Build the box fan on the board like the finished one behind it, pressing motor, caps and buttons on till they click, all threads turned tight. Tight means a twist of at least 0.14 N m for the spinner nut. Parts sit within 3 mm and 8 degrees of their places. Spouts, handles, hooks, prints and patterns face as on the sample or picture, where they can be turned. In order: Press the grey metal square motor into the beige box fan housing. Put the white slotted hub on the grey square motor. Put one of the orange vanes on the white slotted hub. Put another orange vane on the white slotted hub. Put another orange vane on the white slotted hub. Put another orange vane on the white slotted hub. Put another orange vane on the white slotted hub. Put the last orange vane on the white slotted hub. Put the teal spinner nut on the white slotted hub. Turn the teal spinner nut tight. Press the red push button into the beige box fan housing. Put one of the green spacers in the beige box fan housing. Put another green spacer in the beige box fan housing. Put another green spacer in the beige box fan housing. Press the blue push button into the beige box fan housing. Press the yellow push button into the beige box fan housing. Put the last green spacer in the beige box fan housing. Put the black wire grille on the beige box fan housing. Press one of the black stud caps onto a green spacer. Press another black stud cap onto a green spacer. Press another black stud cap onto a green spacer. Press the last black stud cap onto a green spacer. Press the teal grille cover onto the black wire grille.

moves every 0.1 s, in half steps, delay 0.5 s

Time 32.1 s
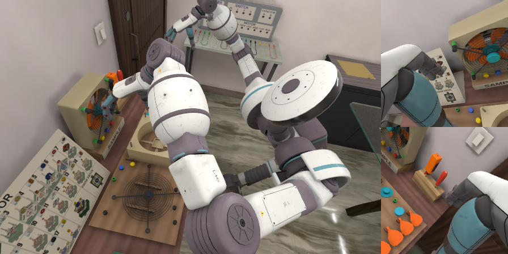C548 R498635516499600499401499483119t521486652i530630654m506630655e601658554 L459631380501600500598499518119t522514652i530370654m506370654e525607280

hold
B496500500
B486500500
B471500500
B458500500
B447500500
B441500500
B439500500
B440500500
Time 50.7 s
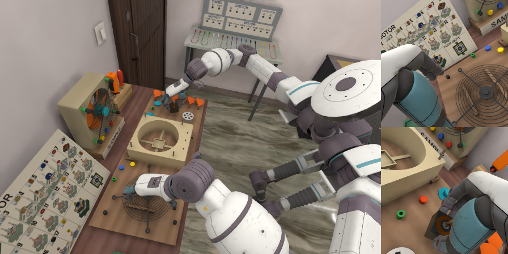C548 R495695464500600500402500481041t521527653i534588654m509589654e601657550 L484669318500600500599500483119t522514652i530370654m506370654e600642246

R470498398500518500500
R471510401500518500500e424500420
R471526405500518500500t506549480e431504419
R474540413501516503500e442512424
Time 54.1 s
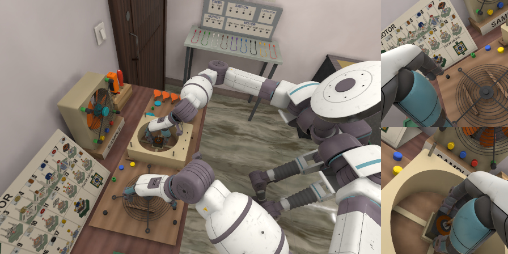C548 R479706408501600499402501520041t522527653i534588654m509589654e555664507 L484669318500600500599500483119t522514652i530370654m506370654e600643246

Re502512501
R500520500
R500502500
R500498500
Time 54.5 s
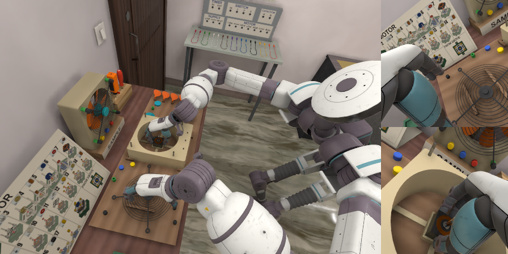C548 R479706408500600499402500520041t521527653i534588654m509589654e555665507 L485669318500600500599500483119t522514652i530370654m506370654e600642246

hold
hold
hold
R501500498t504538488i498480495m499481494
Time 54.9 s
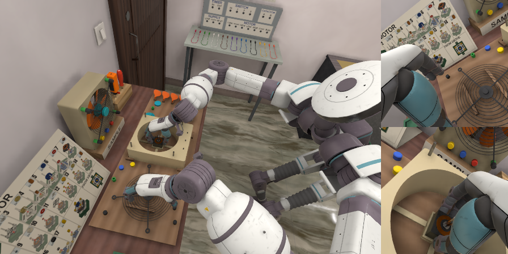C548 R479706408500600499402501520041t522527653i534588654m509589654e555664507 L484669317500600500599500483119t522514652i530370654m506370654e600642246

Rt501514498i499493499m500493499
Rt500499500i500501500m499500500
Rm500500499
Ri500501500m500501500
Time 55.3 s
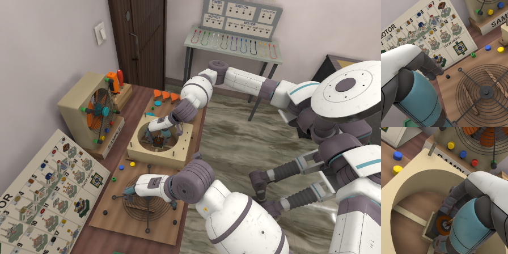C548 R479706408501600500402501520041t522527653i534588654m509589654e555664507 L484669318500600500599500483119t522514652i530370654m506370654e600642246

Rt500500499
Rt500498500i500502500m500502500
Rt500493500i500506500m500506500
R500502500t500491500i500511499m500511499
Rt500494501i500508500m500508500
Rt500498500i500503500m500503500
Rt500501500i500498500m500498500
